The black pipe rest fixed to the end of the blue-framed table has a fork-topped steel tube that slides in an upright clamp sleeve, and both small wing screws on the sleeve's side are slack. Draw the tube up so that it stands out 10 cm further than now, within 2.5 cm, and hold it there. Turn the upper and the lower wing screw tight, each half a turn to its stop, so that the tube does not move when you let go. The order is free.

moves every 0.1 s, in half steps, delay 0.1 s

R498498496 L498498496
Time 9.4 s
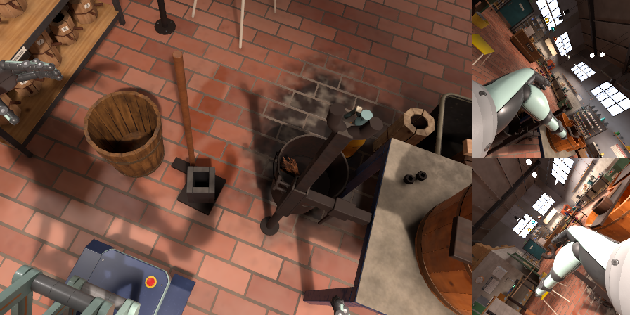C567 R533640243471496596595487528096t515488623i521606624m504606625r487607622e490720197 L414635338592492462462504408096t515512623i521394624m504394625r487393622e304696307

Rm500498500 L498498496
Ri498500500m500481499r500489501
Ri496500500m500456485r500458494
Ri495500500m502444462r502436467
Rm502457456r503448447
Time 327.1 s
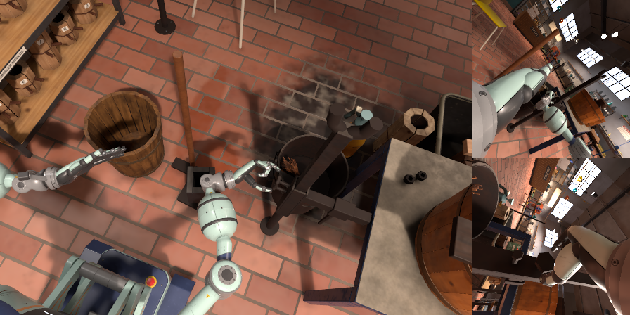C567 R546767347593504463536471589039t515509624i515584625m506543574r490540566e505754260 L421729328588500453453498412028t555396575i526360601m505346602r482355597e287723315

R428498526
R430498525
R443498520
R469498509
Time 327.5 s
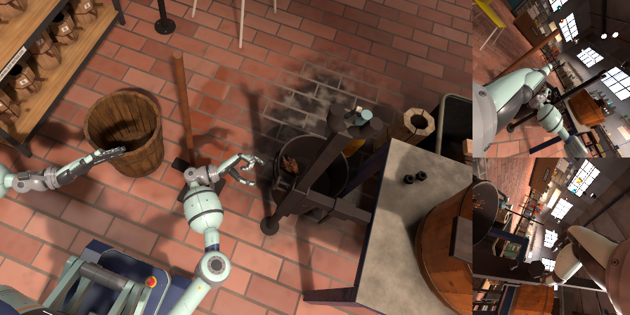C567 R532767352593504463536471589039t515509624i515584625m506543574r490540566e497756267 L421729328588500453453498412028t555396575i526360601m505346602r482355597e287723315

hold
R499498498
hold
hold
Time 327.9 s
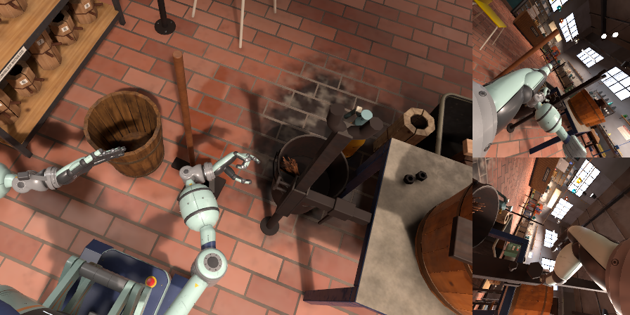C567 R529768354593504463536471589039t515509624i515584625m506543574r490540566e494756269 L421729328588500453453498412028t555396575i526360601m505346602r482355597e287723315

R524496485t500502500i500497500e504496498
R550496474t500503500i500496500e520494485
R568496467t501513500i501486500m500500498r500500498
R567498467t500502500i500499500m500500501r500501500
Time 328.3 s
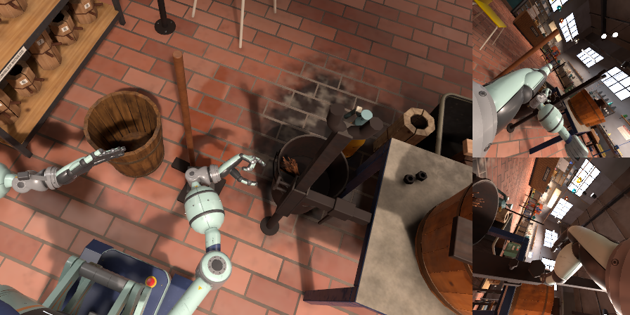C567 R536767351593504463536471589036t515511624i515581625m506543574r490540566e498755267 L422729328588500453453498412028t555396575i526360601m505346602r482355597e287723315

R557498471t500507500i500494500m500501500r500500499
R544496477t499496500i499506500m500500501r500500501
R531496485
R521498489
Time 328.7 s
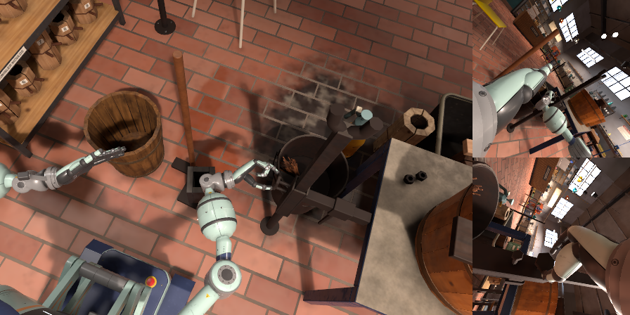C567 R547767346593504463536472589029t515516624i515577625m506544574r490540565e504754261 L421729328588500453453498412028t555396575i526360601m505346602r482355597e287723315

R513498490
R508498492
hold
hold
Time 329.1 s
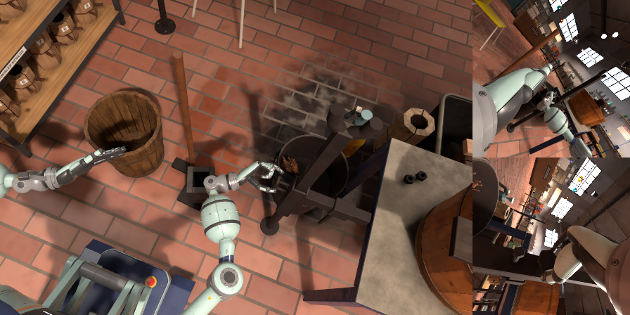C567 R550768345593504463536472589033t515513624i515580625m506543574r490540566e506754259 L421729328588500453453498412028t555396575i526360601m505346602r482355597e287723315

hold
Rt500505500i500496500
Rt500506500i500495500
hold
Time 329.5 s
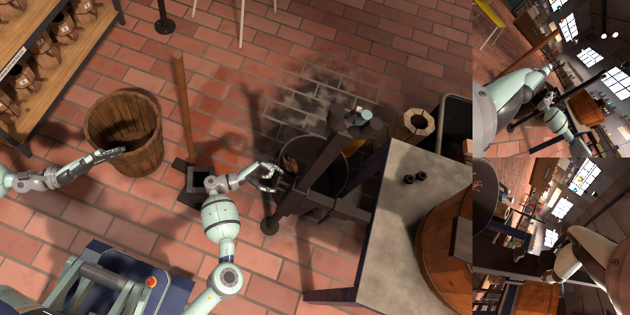C567 R550768345593504463536472589031t515515624i515579625m506543574r490540566e506754259 L421729328588500453453498412028t555396575i526360601m505346602r482355597e287723315

Rt500504500i500496500
Rt500504500i500501500
Rt501505500i501495500
Rt501516497i502483497m500500497r500500498
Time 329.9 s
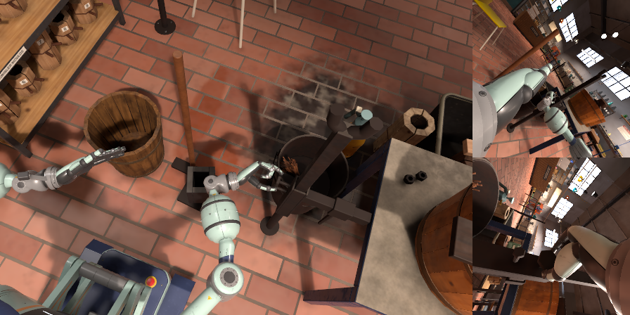C567 R550768345593504463536472589026t515519624i515577625m506543574r490540566e506754259 L421729328588500453453498412028t555396575i526360601m505346602r482355597e287723315

Rt502527492i503471492r500500497
Rt503530491i504470491m500500497
Rt503531490i504468490m500500497r500500497
Rm500500497r500500497
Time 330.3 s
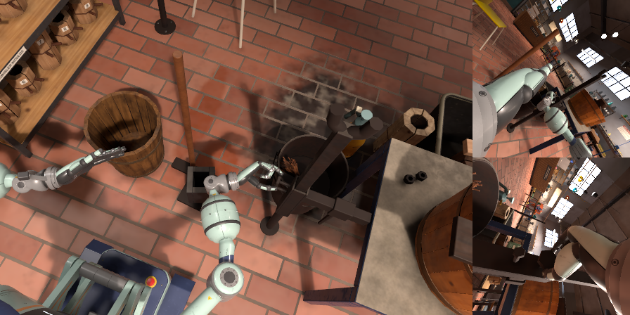C567 R550768345593504463536472589023t515521624i516575625m506543571r490540563e506754259 L421729328588500453453498412028t555396575i526360601m505346602r482355597e287723315

Rm500500497
Rm500500497r500500497
R498496496500500500500
R498496496496500500500m500500497r500501497
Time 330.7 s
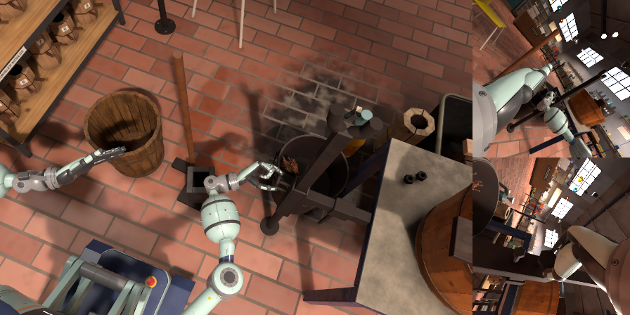C567 R550768345593504463536472589023t514521624i514575625m506544567r490540560e506754259 L421729328588500453453498412028t555396575i526360601m505346602r482355597e287723315

R499496498494500501500
R499496498492500501500
Rm500501498r500501498
hold
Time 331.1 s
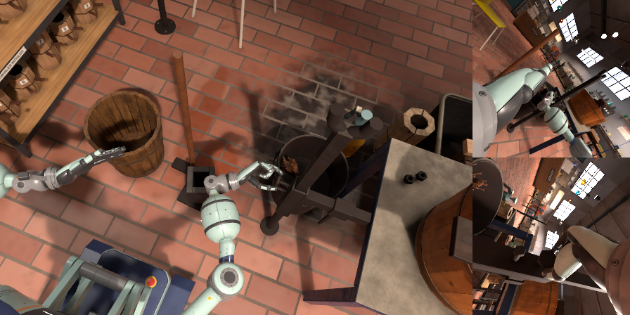C567 R550768345593502463536477590023t516521624i514574625m506544565r490541557e506754259 L421729328588500453453498412028t555396575i526360601m505346602r482355597e287723315

hold
Rt501516496i503484497
Rt500501500i500499500m500499501r500499501
Rt500499500i500501500
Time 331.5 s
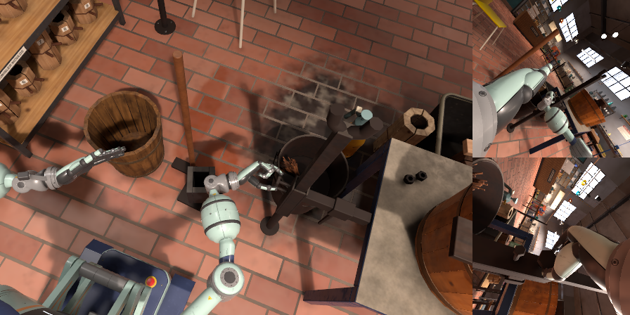C567 R550767345593502463536477590024t516520624i514575625m506545563r490542556e506754259 L421729328588500453453498412028t555396575i526360601m505346602r482355597e287723315

hold
Rt499500500i500501500
hold
Rt500496500i500505500m500500501r500500501
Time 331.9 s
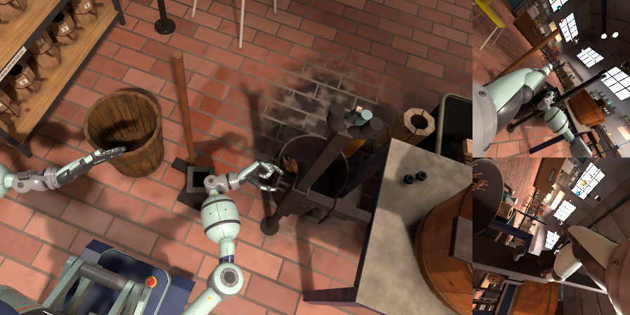C567 R550767345593502463536477590027t516518625i514577625m506544564r490541557e506754259 L421729328588500453453498412028t555396575i526360601m505346602r482355597e287723315

Rt500490499i501508500m500500505r500499505
Rt500489499i501509500m500500506r500499506
Rt500494500i501505500m500500506r500499506
Rt499499500i500501500m500500505r500500505
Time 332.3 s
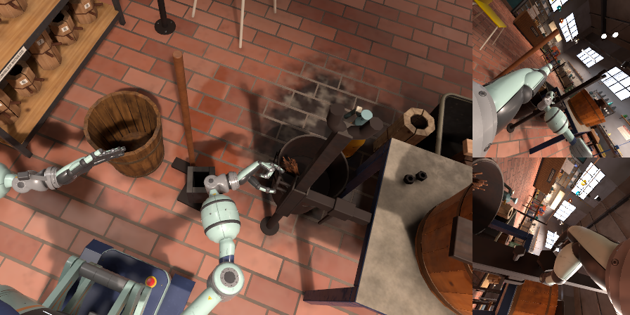C567 R550767345593502463536477590040t516509624i515585625m506543569r490540562e506754259 L421729328588500453453498412028t555396575i526360601m505346602r482355597e287723315

Ri500499500m500500504
hold
hold
R495498498
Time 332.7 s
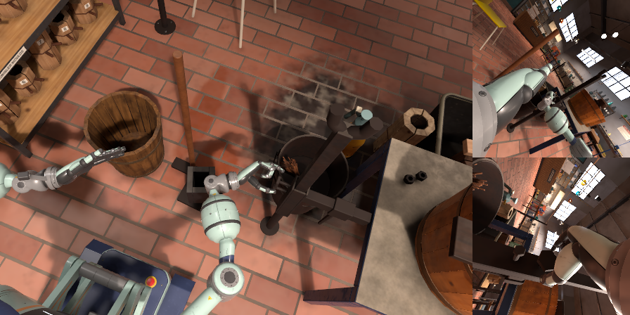C567 R550767345593502463536477590040t515509624i515585625m506543574r490540566e506754259 L421729328588500453453498412028t555396575i526360601m505346602r482355597e287723315

R489498500
R476498506
R462498512
R446498521
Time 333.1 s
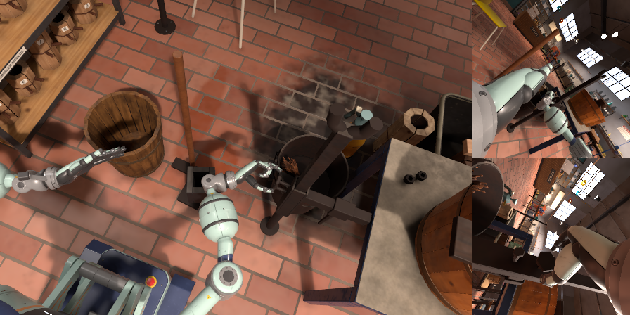C567 R547768346593502463536476590040t515509624i515585625m506543574r490540566e505754260 L421729328588500453453498412028t555396575i526360601m505346602r482355597e287723315

R431498527498500501500e449502550
R427498529
R434496524
R454496515
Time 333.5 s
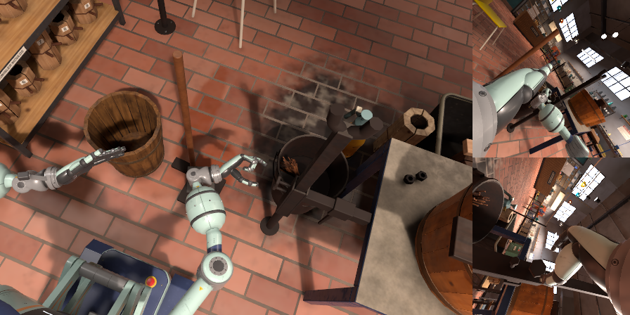C567 R534768352593502463536477590040t515509624i515585625m506543574r490540566e499754266 L421729328588500453453498412028t555396575i526360601m505346602r482355597e287724315

R478498505
hold
hold
hold
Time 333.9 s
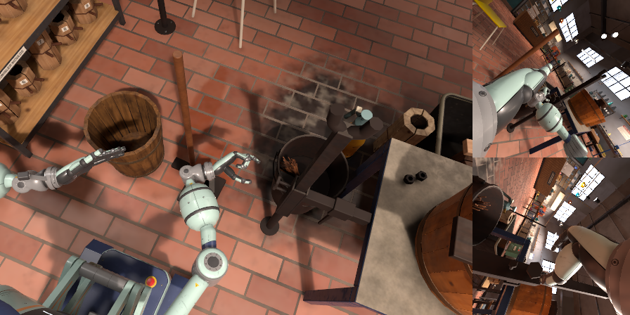C567 R529768353593502463536477590040t515509624i515585625m506543574r490540566e495755269 L421729328588500453453498412028t555396575i526360601m505346602r482355597e287723315

R523498488494500501500t500503500i500496500
R549498477487500501500t501508500i501491500
R567496467484502503500t500501500i500498500
R567496467482500503500t500504500i500496500
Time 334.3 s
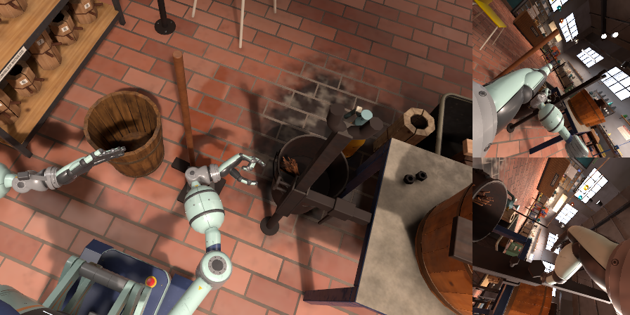C567 R536768351593501463537483591033t515513624i515579625m506543574r490540566e498754267 L422729328588500453453498412028t555396575i526360601m505346602r482355597e287723315

R557498471484500503500t500498500i500503500
R544498477486500504500
R531498485490500502500
R523496488494500501500e499494503
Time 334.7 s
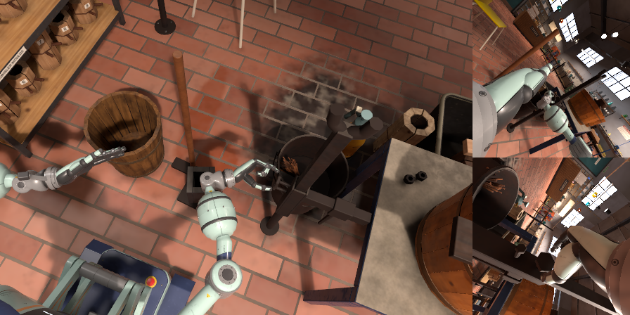C567 R547768346593498462537494593035t515513624i515581625m506543574r490540566e505753261 L421729328588500453453498412028t555396575i526360601m505346602r482355597e287724315

R513498490
R508496492
hold
R501498497
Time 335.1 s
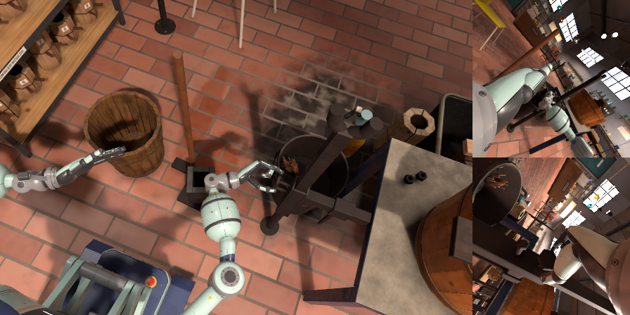C567 R550767345593497462538496593035t515512624i515581625m506543574r490540566e507752259 L421729328588500453453498412028t555396575i526360601m505346602r482355597e287723315

hold
hold
Rt500503500i500498500
Rt500506500i500495500
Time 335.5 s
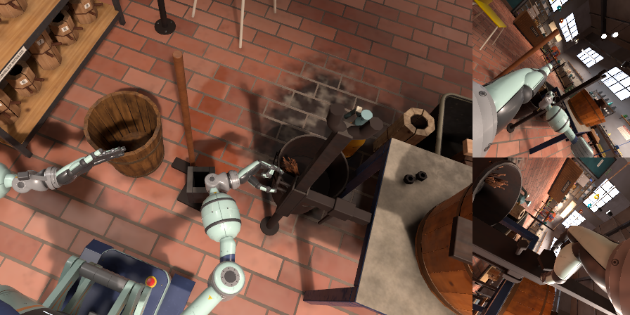C567 R550768345593497462538496593035t515512624i515581625m506543574r490540566e507752259 L421729328588500453453498412028t555396575i526360601m505346602r482355597e287723315

hold
Ri500495500
Rt500504500i500496500
Ri500501500
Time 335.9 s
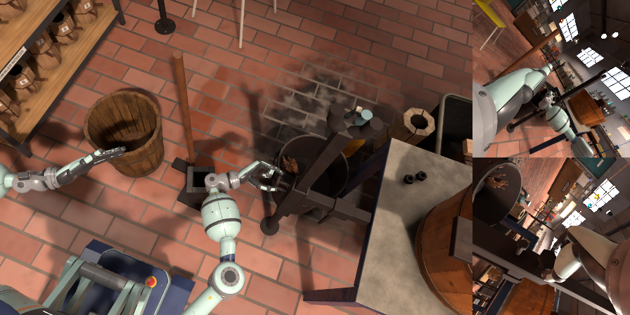C567 R550768345593497462537496593028t515517624i515577625m506543574r490540566e507752259 L421729328588500453453498412028t555396575i526360601m505346602r482355597e287723315

Rt500499500i500499500
Rt501510498i501488498m500500499r500500499
Rt501522495i502476495m500500497r500500497
Rt503531491i504469491
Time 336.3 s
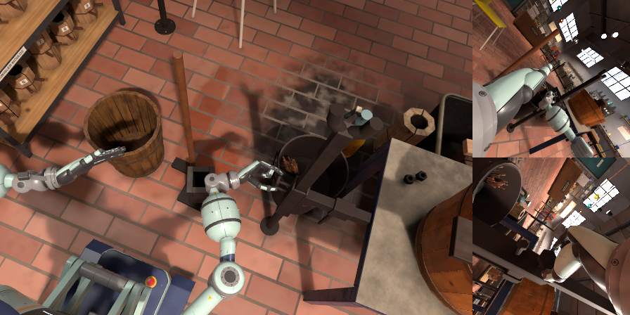C567 R550768345593497462537496593025t515519624i515575625m506543573r490540565e507752259 L421729328588500453453498412028t555396575i526360601m505346602r482355597e287723315

Rt502529492m500500497r500500497
Rt502531491i504469491m500500497r500500497
Rm500500497
Rm500500497r500500497
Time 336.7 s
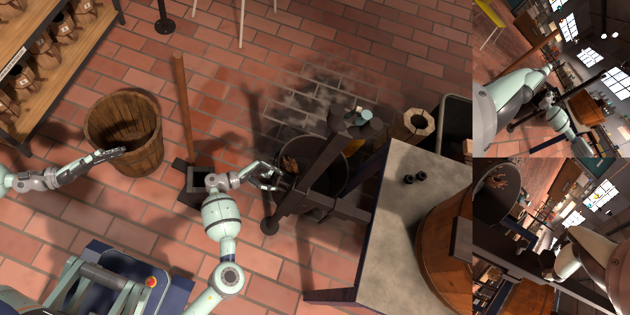C567 R550768345593497463537496593024t516520624i515574625m506543569r490540561e507752259 L421729328588500453453498412028t555396575i526360601m505346602r482355597e287723315

Rm500500497r500501497
R498496496498500501500
R498496496494500501500m500500497r500501498
R498498496490500502500
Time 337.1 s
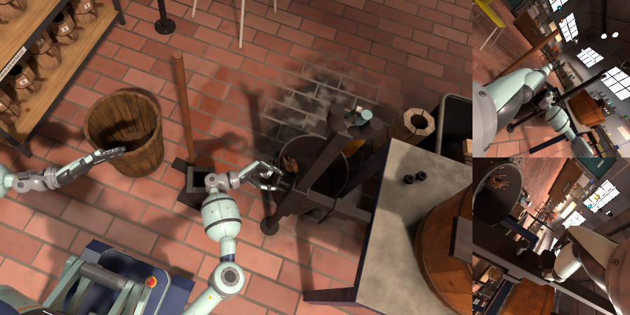C567 R550768345593497463537497593024t515520624i514574625m506543566r490541558e507752259 L421729328588500453453498412028t555396575i526360601m505346602r482355597e287723315

Ri505469490m500501498r500501498
hold
hold
R498498496494500501500
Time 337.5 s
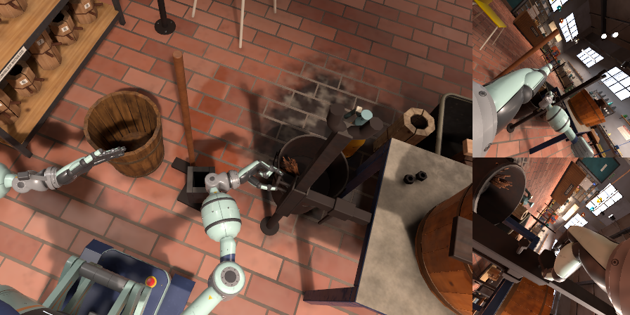C567 R550768345593496463537501593024t516520624i514574625m506544564r490542556e507751259 L421729328588500453453498412028t555396575i526360601m505346602r482355597e287723315

R498498496490500502500
R498498496492500501500
Rt500530491m500501499r500501500
hold
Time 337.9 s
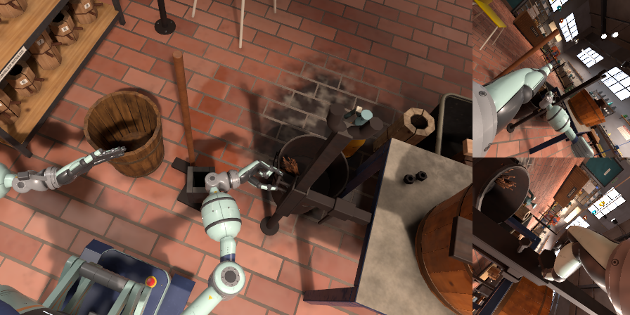C567 R550768345593495463537505593024t516520624i514574625m506544564r490542556e507751259 L421729328588500453453498412028t555396575i526360601m505346602r482355597e287723315

hold
R498498496498500501500
R498498496496500502500
R498498496496500502500
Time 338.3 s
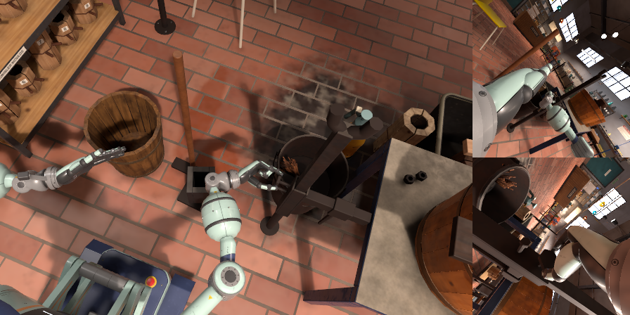C567 R550768345593495463537506593024t515520624i514574625m506545563r490543556e507751259 L421729328588500453453498412028t555396575i526360601m505346602r482355597e287723315

hold
hold
hold
Rt500516497i503483497
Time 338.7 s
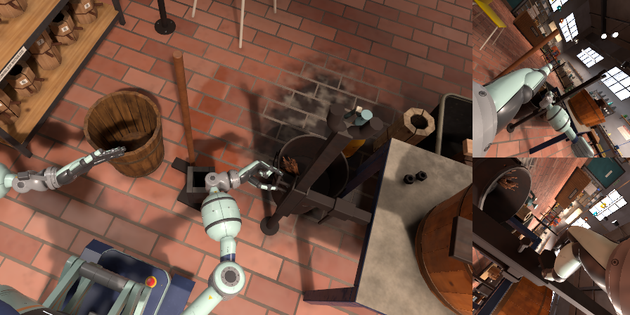C567 R550768345593495463537507592024t515520624i514575625m506545563r490543556e507751259 L421729328588500453453498412028t555396575i526360601m505346602r482355597e287723315

Rt501500500i500499500
Rt500499500i500501500
hold
Rt500499500i500500499
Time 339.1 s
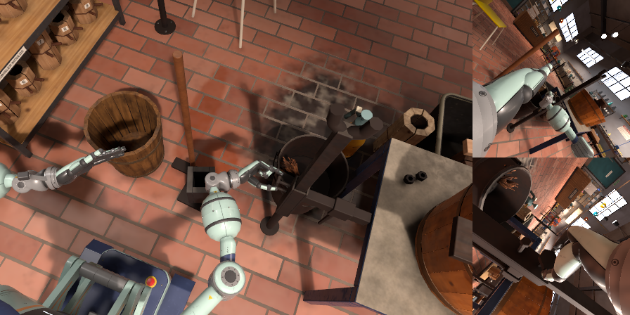C567 R550768345593495463537508592028t515519624i514577625m506545563r490543556e507751259 L421729328588500453453498412028t555396575i526360601m505346602r482355597e287723315

Ri500500499
Rt500495500i500504500m500500501
Rt500492500i501508501m500499505r500498505
Rt500492500i502509501m500499506r500497506
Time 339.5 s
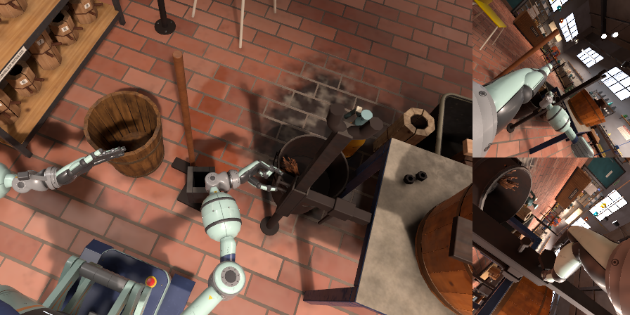C567 R550768345593495463537508592031t515516624i513579625m506545563r490543556e507751259 L421729328588500453453498412028t555396575i526360601m505346602r482355597e287723315

Ri501504500m500500506r500498507
Ri501500500m500500506r500499505
Rm500499505r500500504
Ri500499500m500499504
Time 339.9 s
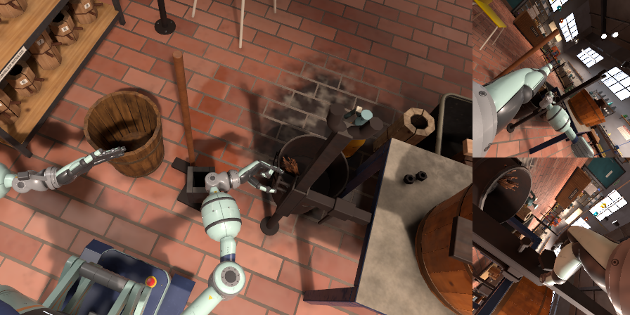C567 R550768345593495463537508592040t515509624i515585625m506544571r490540564e507751259 L421729328588500453453498412028t555396575i526360601m505346602r482355597e287723315

hold
R495496498r500500501
R487496501
R475498508
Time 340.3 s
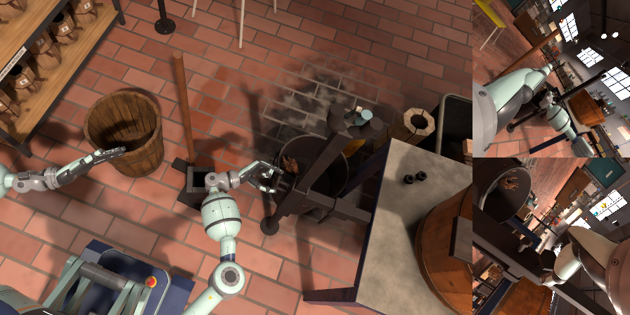C567 R550768345593495463537508592040t515509624i515584625m506544574r490540566e507751259 L421729328588500453453498412028t555396575i526360601m505346602r482355597e287723315

R462498514
R448498520
R432498524
R427498527
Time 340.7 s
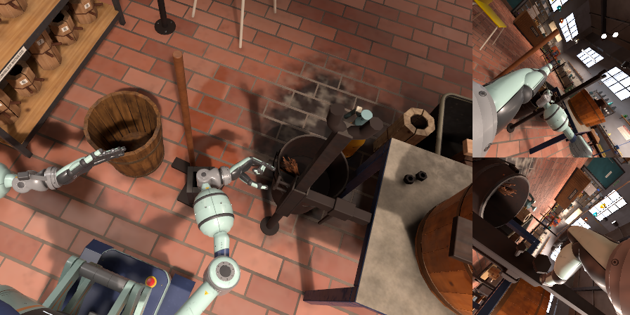C567 R541768349593495463537507592040t515509624i515584625m506544574r490540566e503752263 L421729328588500453453498412028t555396575i526360601m505346602r482355597e287723315

R434498524
R455498517
R477498508
hold
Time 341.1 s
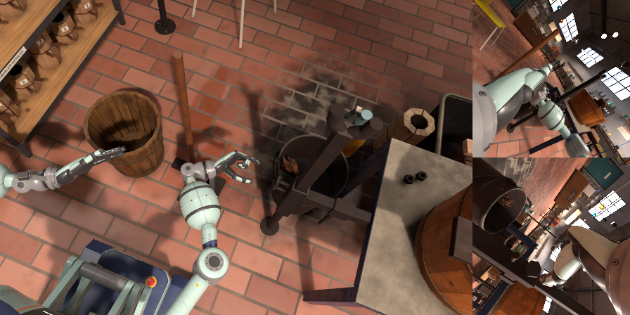C567 R530768354593495463537507592040t515509624i515584625m506544574r490540566e496753269 L421729328588500453453498412028t555396575i526360601m505346602r482355597e287723315

hold
hold
R499488494506500504500t500497500i500504500
R499478492513502510500t500493500i500507500e498488505
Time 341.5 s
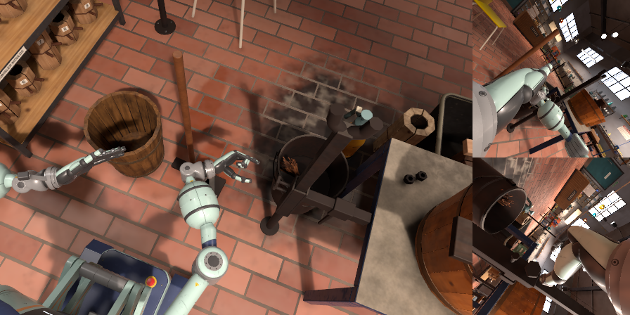C567 R529768354593495463537507592040t515509624i515584625m506544574r490540566e495753270 L421729328588500453453498412028t555396575i526360601m505346602r482355597e287723315

R501464491522504517500t500490500i500510500
R502454490526504521500t500491500i500509500
R503448488529502522500
R501446487530502520500t500497500i500502500
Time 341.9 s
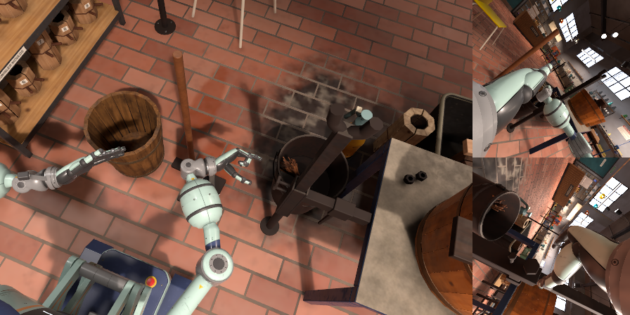C567 R530761352592513462539498592055t515499624i515596625m506544574r490540566e498749268 L421729328588500453453498412028t555396575i526360601m505346602r482355597e287724315

R501444487532504519500
R501442487532504519500
R503440486532502519500
R503440486532502519500
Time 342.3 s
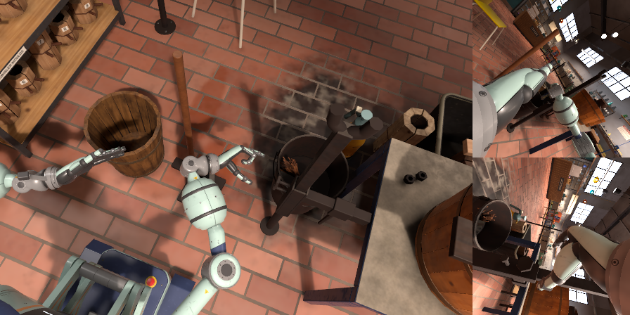C567 R530750350587535466542483589058t515497624i515596625m506544574r490540566e503746265 L421729328588500453453498412028t555396575i526360601m505346602r482355597e287724315

R502438484532502519500
R499438483534502518500e509482496
R499436483533502516500
R501436482533502516500
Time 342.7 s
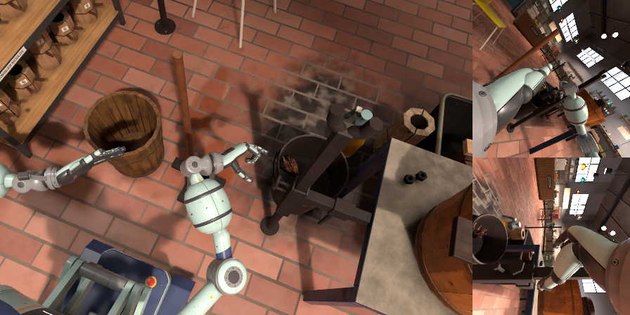C567 R530739347581554476545469583058t515497624i515596625m506544574r490540566e507742262 L421729328588500453453498412028t555396575i526360601m505346602r482355597e287724315

R501436482533502516500
R502436480534502514500
R502436480534502514500
R503436477534502514500
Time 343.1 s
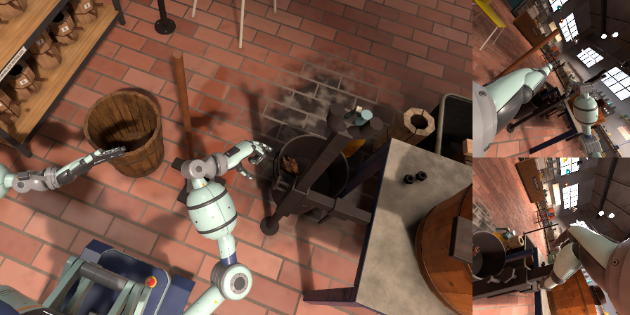C567 R530726344574567490550455574058t515497624i515596625m506544574r490540566e510739260 L421729328588500453453498412028t555396575i526360601m505346602r482355597e287724315

R503436477534502514500
R503438477534502514500e508488492
R503438477534502514500
R504438474534502514500
